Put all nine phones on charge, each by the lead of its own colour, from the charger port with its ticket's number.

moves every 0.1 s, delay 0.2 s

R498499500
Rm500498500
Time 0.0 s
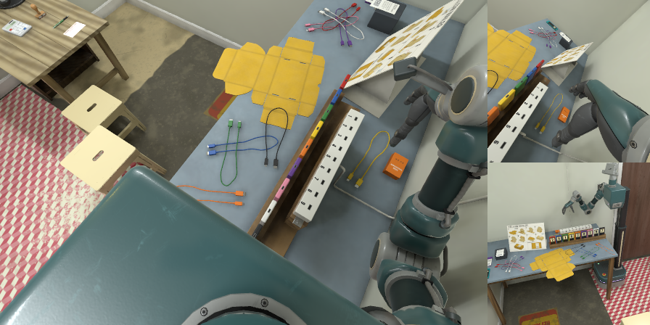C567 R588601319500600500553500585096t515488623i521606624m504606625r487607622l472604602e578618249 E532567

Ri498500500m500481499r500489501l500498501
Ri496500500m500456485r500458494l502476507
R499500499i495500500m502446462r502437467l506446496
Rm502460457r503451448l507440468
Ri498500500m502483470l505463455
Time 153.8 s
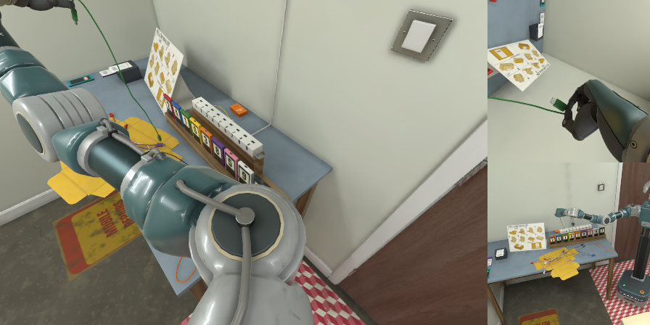C548 R396536416572531562435500576000t517538607i519552609m507546562r490544556l477542551e433553319 E415548

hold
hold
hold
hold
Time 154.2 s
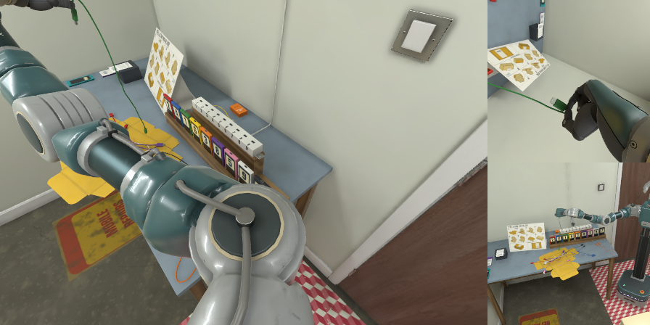C548 R396536416572531562435500576000t517538607i519552609m507546562r490544556l477542551e433553319 E415548

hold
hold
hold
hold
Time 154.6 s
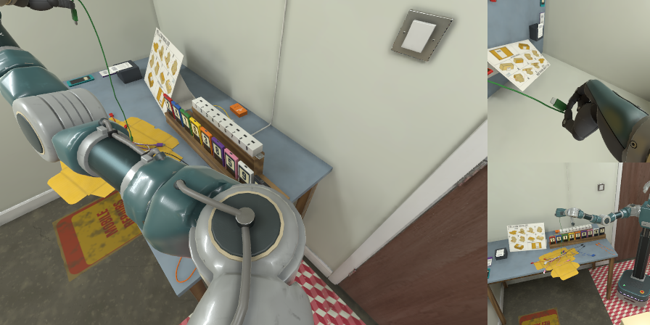C548 R396536416572531562435500576000t517538607i519552609m507546562r490544556l477542551e433553319 E415548

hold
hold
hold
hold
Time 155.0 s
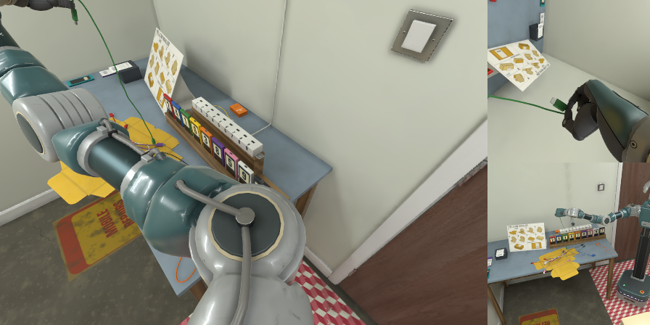C548 R396536416572531562435500576000t517538607i519552609m507546562r490544556l477542551e433553319 E415548

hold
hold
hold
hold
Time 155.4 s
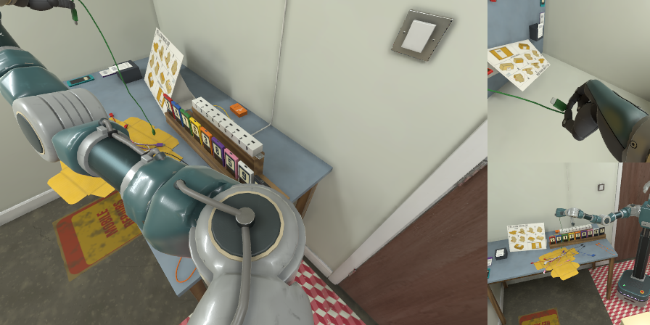C548 R396536416572531562435500576000t517538607i519552609m507546562r490544556l477542551e433553319 E415548

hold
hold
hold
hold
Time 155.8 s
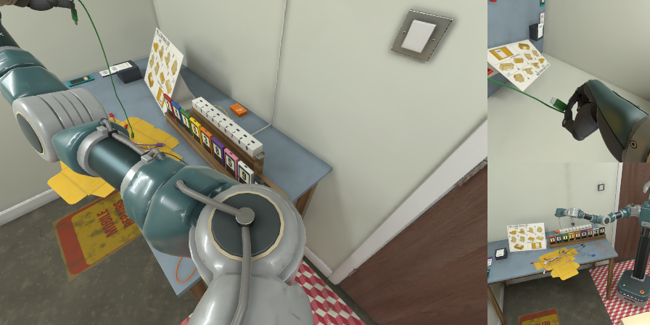C548 R396536416572531562435500576000t517538607i519552609m507546562r490544556l477542551e433553319 E415548

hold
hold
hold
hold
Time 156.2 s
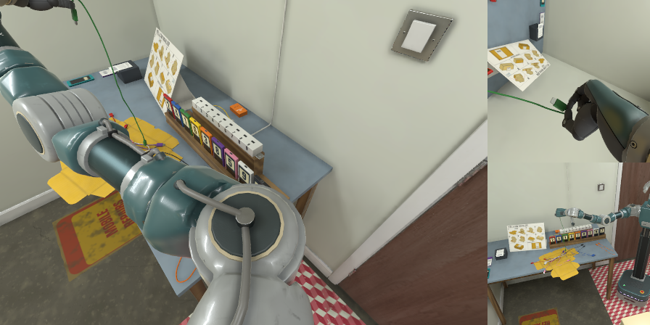C548 R396536416572531562435500576000t517538607i519552609m507546562r490544556l477542551e433553319 E415548

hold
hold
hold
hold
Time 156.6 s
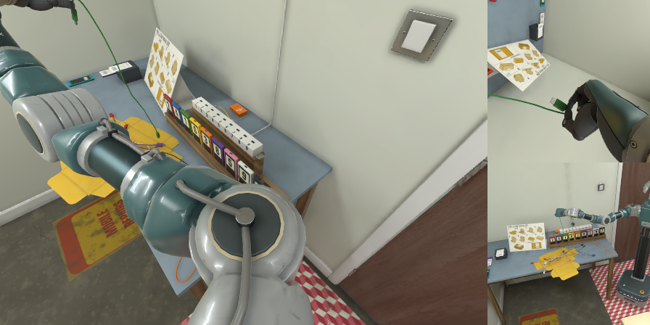C548 R396536416572531562435500576000t517538607i519552609m507546562r490544556l477542551e433553319 E415548

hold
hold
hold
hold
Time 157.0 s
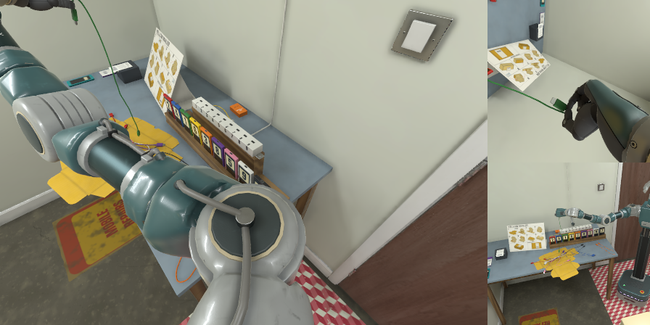C548 R396536416572531562435500576000t517538607i519552609m507546562r490544556l477542551e433553319 E415548

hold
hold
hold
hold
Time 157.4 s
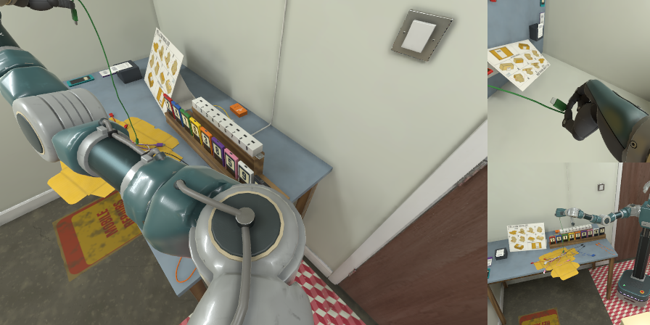C548 R396536416572531562435500576000t517538607i519552609m507546562r490544556l477542551e433553319 E415548

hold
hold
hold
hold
